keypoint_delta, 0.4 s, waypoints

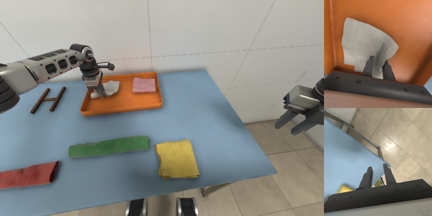R 370 313 200, 0 100 0, 85 0 -52, 30. L -303 425 475, -1 100 5, 15 5 -99, 24. Base. Head 0 49. Camera 443, 0 75 66, 100 0 0

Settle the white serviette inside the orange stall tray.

R500500500 L500502504499499504500500494 B500500500 E500500
